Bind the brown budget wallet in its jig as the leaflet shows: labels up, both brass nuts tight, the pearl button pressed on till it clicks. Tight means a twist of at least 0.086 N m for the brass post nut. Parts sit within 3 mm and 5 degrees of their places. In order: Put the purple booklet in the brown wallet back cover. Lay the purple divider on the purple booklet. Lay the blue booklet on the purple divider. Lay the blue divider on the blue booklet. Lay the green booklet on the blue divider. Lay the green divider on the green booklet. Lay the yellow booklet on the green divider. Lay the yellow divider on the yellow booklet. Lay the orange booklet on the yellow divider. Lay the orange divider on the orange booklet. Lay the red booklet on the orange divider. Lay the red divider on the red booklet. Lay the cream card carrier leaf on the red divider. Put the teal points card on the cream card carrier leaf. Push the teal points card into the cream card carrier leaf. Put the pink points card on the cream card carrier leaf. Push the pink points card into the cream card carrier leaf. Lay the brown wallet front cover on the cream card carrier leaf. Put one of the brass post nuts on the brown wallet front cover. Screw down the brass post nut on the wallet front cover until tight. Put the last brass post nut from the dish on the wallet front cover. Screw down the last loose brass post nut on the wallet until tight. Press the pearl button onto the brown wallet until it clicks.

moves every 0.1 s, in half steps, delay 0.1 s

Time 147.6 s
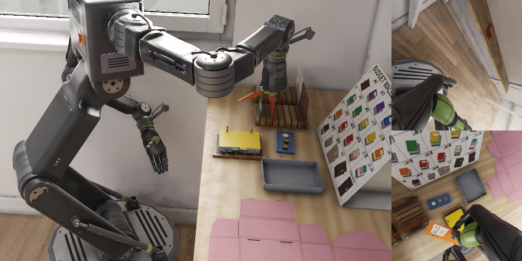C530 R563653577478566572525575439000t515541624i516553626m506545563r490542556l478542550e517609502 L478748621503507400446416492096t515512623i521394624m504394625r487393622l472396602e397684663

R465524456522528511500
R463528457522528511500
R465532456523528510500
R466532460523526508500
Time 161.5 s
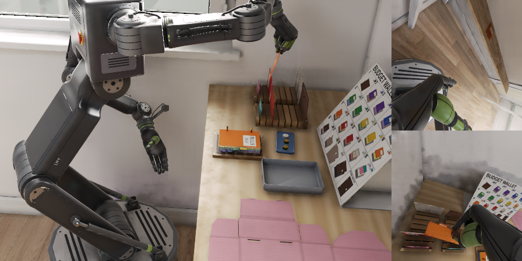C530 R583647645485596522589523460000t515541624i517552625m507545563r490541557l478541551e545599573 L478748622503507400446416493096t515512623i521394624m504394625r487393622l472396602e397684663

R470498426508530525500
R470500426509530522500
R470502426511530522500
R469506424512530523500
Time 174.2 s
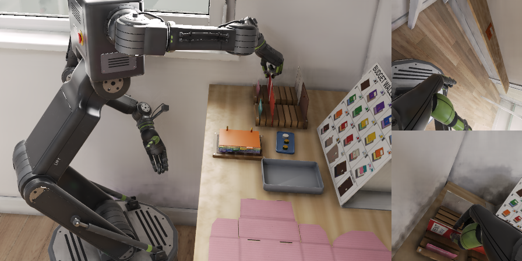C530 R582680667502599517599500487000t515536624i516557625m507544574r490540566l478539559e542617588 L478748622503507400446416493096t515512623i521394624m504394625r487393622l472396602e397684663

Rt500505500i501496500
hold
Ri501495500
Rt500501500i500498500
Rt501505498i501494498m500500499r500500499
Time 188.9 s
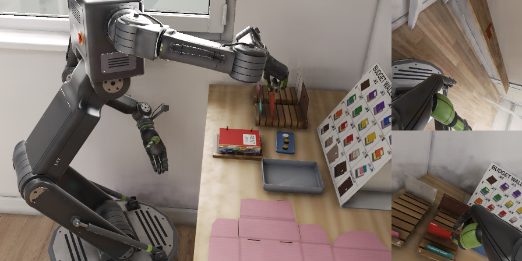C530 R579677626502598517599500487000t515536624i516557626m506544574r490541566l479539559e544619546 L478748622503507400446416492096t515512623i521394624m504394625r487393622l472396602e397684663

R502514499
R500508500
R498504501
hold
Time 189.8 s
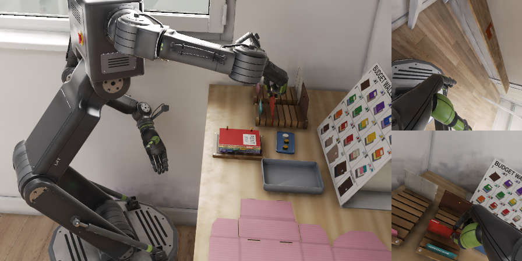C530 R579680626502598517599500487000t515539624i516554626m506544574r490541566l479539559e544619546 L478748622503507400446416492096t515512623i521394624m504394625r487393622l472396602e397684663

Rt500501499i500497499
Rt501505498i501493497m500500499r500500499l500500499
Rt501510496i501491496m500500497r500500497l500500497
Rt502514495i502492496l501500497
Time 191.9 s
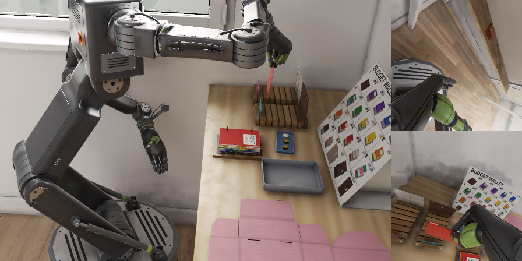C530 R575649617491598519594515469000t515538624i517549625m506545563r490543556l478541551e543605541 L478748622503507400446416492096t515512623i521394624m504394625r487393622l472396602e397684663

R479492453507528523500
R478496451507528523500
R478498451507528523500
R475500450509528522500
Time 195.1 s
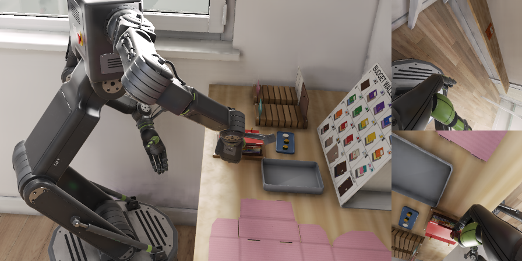C530 R545686554522525594483596478000t516539625i517550625m506545563r490543556l478541551e484604486 L478748621503507400445417492096t515512623i521394624m504394625r487393622l472396602e397684663

R501498504
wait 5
R501498504
hold
R501500504
hold
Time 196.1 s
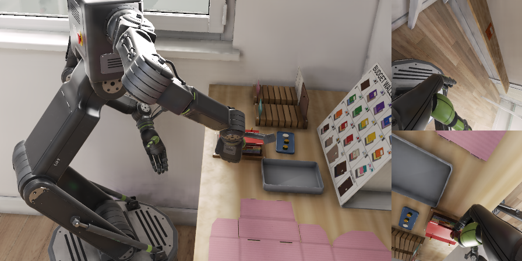C530 R545686555523526594483596478000t516539625i517550625m506545563r490543556l478541551e485604486 L478748621503507400445417492096t515512623i521394624m504394625r487393622l472396602e397684663

hold
R500498511502500499500
R501498519
R501498530504500500500
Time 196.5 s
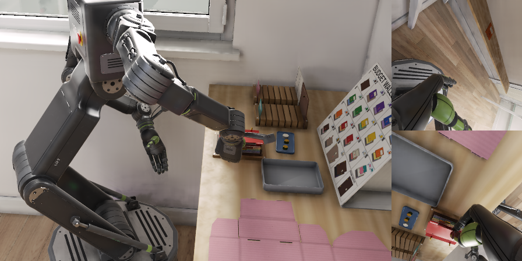C530 R545687557523525594484596479000t516539625i517550625m506545563r490543556l478541551e486604486 L478748621503507400445417492096t515512623i521394624m504394625r487393622l472396602e397684663

R500500537506500500500
R499500541506500500500
R500500539506500500500
R500498532
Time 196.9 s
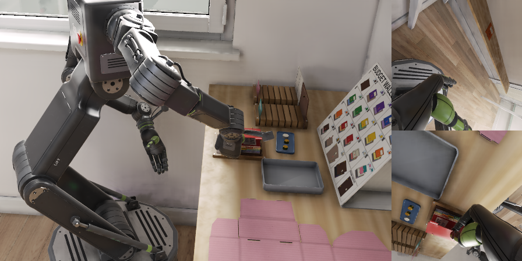C530 R545687564523521595484597483000t516539625i517550625m506545563r490543556l478541551e489606487 L478748621503507400445417492096t515512623i521394624m504394625r487393622l472396602e397684663

R499498524504500499500
R499502513
R500506504
R501506502
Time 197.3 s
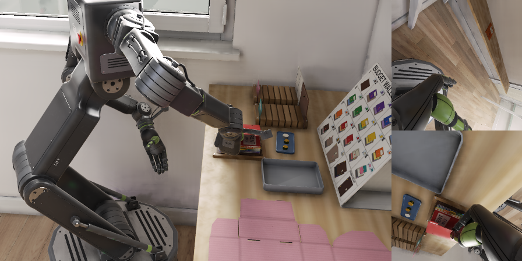C530 R545687567523518596485598485000t516539625i517550625m506545563r490543556l478541551e491607488 L478748621503507400445417492096t515512623i521394624m504394625r487393622l472396602e397684663

R501506502
R501506502
R501506502
R501506502
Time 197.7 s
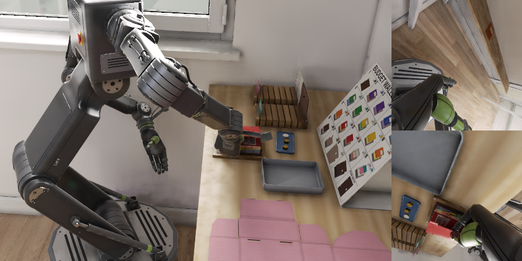C530 R545689567523518596485598485000t516539625i517550625m506545563r490543556l478541551e493607488 L478748621503507400445417492096t515512623i521394624m504394625r487393622l472396602e397684663

R501506504
R500506504
R500506504
R500504504
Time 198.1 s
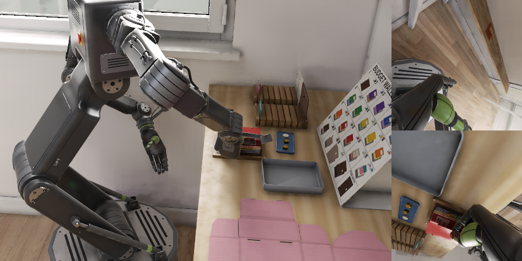C530 R545690568523518596485598485000t516539625i517550625m506545563r490543556l478541551e494608488 L478748621503507400445417492096t515512623i521394624m504394625r487393622l472396602e397684663

R501502502
hold
hold
hold
R501502502498500501500
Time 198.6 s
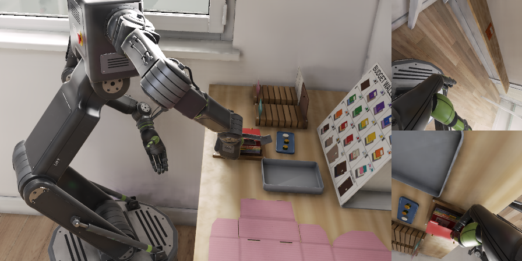C530 R545691568523518596485598485000t516539625i517550625m506545563r490543556l478541551e494608489 L478748621503507400445417492096t515512623i521394624m504394625r487393622l472396602e397684663

R499504503
hold
R501500502
hold
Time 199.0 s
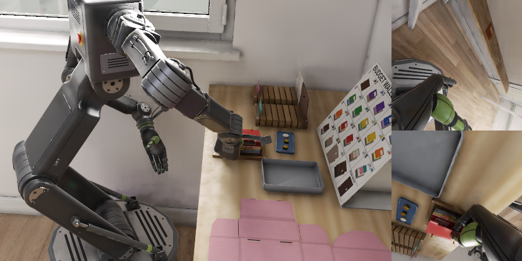C530 R545692568523519596484598484000t516539625i517550625m506545563r490543556l478541551e495608489 L478748621503507400445417492096t515512623i521394624m504394625r487393622l472396602e397684663

hold
R499498503498500501500t502513495
R499498503494500500500t501506498i500497499
R498498501487500501500t500499500i500501500
R500494500479500502500t501498500i500503501
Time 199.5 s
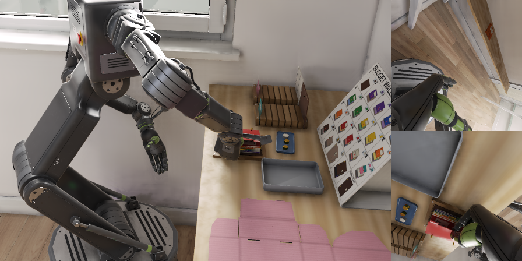C530 R545692568523521595484597483000t515539625i517550625m506545563r490543556l478541551e495608489 L478748621503507400445417492096t515512623i521394624m504394625r487393622l472396602e397684663

R499494498470500501500t501496500i500505502
R500494494466500501500t500495499i498511501m500499503r500499502l500499502
R500492489464500502500t499496500i498508500m500499507r500499504l501497503
R501486487461500500500t499501500i499504499m500498507r500497505l501498505
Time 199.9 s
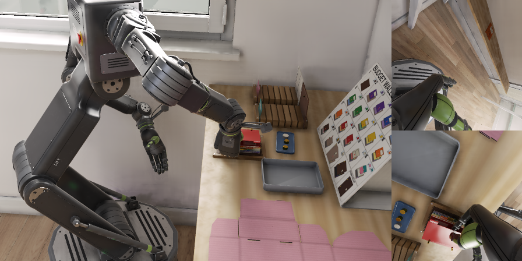C530 R544692567522539589483592464000t516534625i517555626m506545564r490542556l478541552e495606489 L478748621503507400445417492096t515512623i521394624m504394625r487393622l472396602e397684663

R503480486463500500500t500503500i500500499m500500506r500499506l500499503
R508462493466494496500m500500505l500500502
R510444504472486494500t500502500i500499500m500500502r500501503l500500502
R518432523478478489500m500500502r500500502l501499502
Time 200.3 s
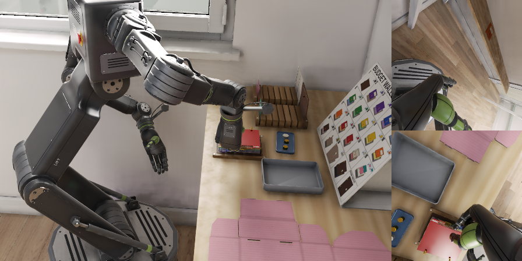C530 R545686563520563575486577438000t515535624i516558625m506543573r490540563l478539556e497606490 L478748621503507400445417492096t515512623i521394624m504394625r487393622l472396602e397684663

R525428542482472488500r500500502l501500502
R533432556484470487500l501500502
R540442568486468486500r500500501
R548452576486468486500l500500501e583516551
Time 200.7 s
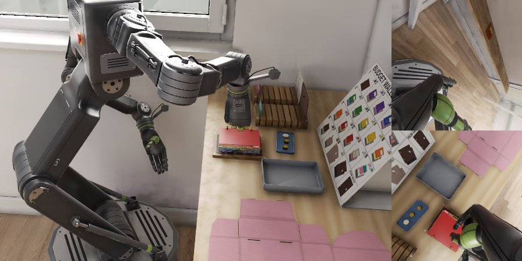C530 R551672571512572569507569428000t515536625i516558625m506543574r490541566l479539559e508610495 L478748621503507400445417492096t515512623i521394624m504394625r487393622l472396602e397684663

R549460579486468486500e587508562
R550468581486468486500
R551474583486468486500
R551478585485470484500
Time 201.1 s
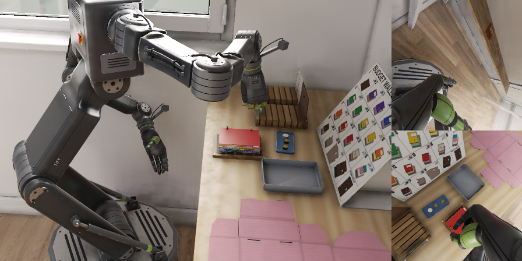C530 R560665586504577564528560425000t515536625i516558625m506543574r490540566l479539559e522611506 L478748622503507400446416492096t515512623i521394624m504394625r487393622l472396602e397684663

R551482585485470484500
R549486584485468484500
R549490584486468486500
R550492586486470486500
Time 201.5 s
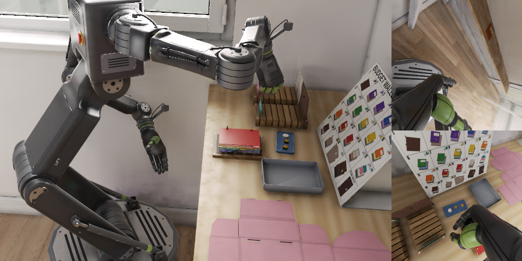C530 R572662604498584555552548429000t515536625i516558625m506543574r490540566l479539559e536612524 L478748622503507400446416492096t515512623i521394624m504394625r487393622l472396602e397684663

R550494586487470484500
R549498584487468484500
R549500584487468484500
R549502584485470484500
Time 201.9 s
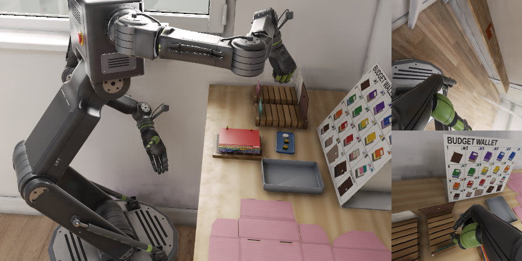C530 R584661624495590543574532441000t515536625i516558625m506543574r490540566l479539559e545611548 L478748622503507400446416492096t515512623i521394624m504394625r487393622l472396602e397684663

R549504584485470484500
R549508584487470484500
R549512584487468484500
R548514582487468484500
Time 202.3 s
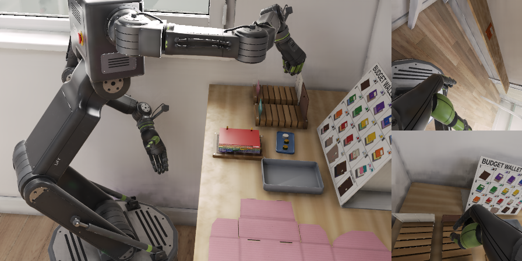C530 R596663642496595531589518458000t515536625i516558625m506543574r490540566l479539559e546611568 L478748622503507400446416492096t515512623i521394624m504394625r487393622l472396602e397684663

R547518580488468486500
R545522575488470486500
R541526570488474486500
R529522551491480489500
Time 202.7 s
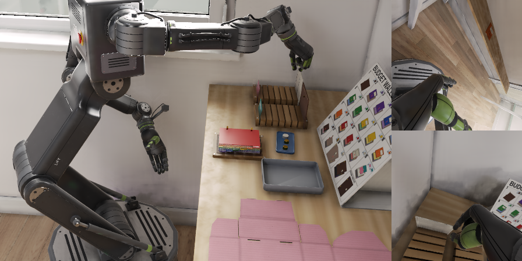C530 R606668658499598520598505479000t515536625i516558625m506543574r490540566l479539559e542613591 L478748622503507400446416492096t515512623i521394624m504394625r487393622l472396602e397684663

R518514529496488491500
R511508511500494494500
R503502501
hold
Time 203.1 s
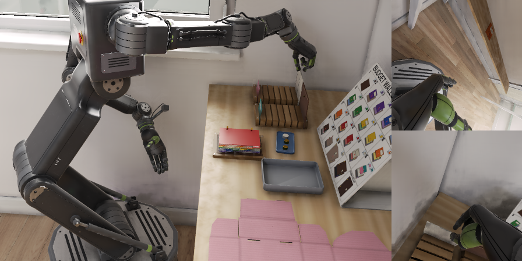C530 R610671664502599517599500487000t515536625i516558625m506543574r490540566l479539559e539615597 L478748622503507400446416493096t515512623i521394624m504394625r487393622l472396602e397684663

R499498498
hold
hold
hold
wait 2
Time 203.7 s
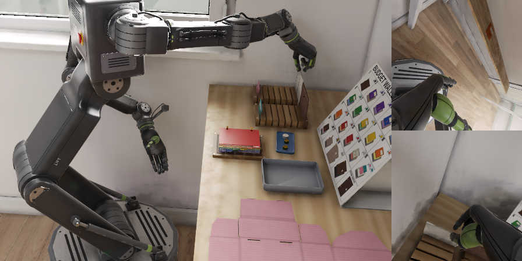C530 R610671664503598517599500487000t515536625i516558625m506543574r490540566l479539559e539615597 L478748622503507400446416493096t515512623i521394624m504394625r487393622l472396602e397684663

R496498495
hold
R499496496
hold
hold
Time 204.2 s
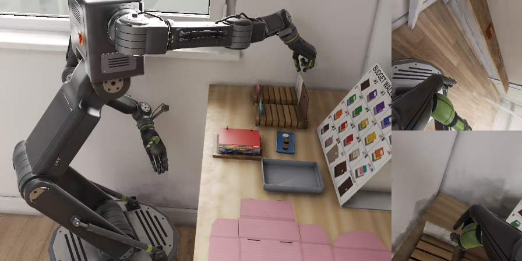C530 R610671664503598517599500487000t515536625i516558625m506543574r490540566l479539559e539615596 L478748622503507400446416493096t515512623i521394624m504394625r487393622l472396602e397684663

R499504498
R501510497
R499516498
R497518497
R493516499
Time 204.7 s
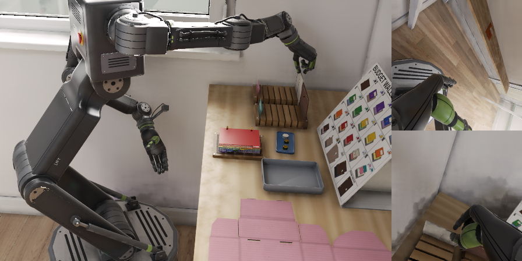C530 R610673663503599517599500487000t515536625i516558625m506543574r490540566l479539559e539616597 L478748622503507400446416493096t515512623i521394624m504394625r487393622l472396602e397684663

R493512499
R494510500
R496506500
R497502499
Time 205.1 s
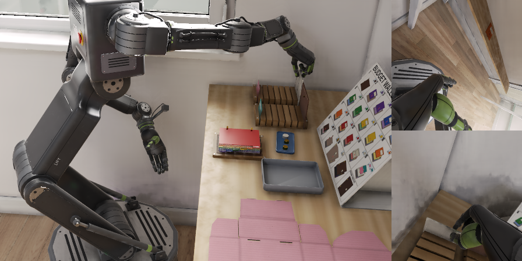C530 R609677664503598517599500487000t515536625i516558625m506543574r490540566l479539559e539618596 L478748622503507400446416493096t515512623i521394624m504394625r487393622l472396602e397684663

hold
hold
hold
Rt499506500i500495500
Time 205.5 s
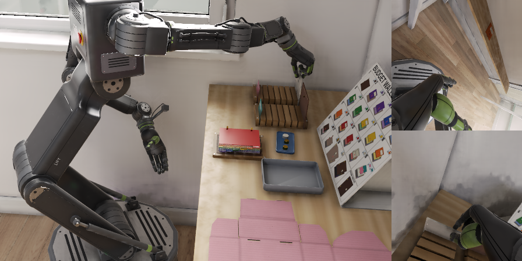C530 R609677664503598517599500487000t515536625i516558625m506543574r490540566l479539559e539618596 L478748622503507400446416493096t515512623i521394624m504394625r487393622l472396602e397684663

hold
Rt500506500i501495500
Rt501503499i501497499
Rt501508497i501492497m500500499r500500499l500501499
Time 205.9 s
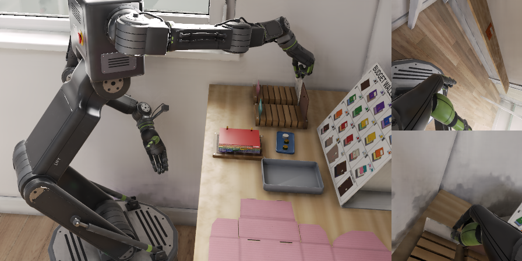C530 R609677664503598517599500487000t515540625i516555626m506543574r490540566l479539559e539618596 L478748622503507400446416493096t515512623i521394624m504394625r487393622l472396602e397684663

R497498499t502512495i502488495m500500497r500500497l501500497
Rt501513495i502487495
Rt501513495m500500497r500500497l501500497
Rm500500497r500500497l501500497
R497490499m500500497
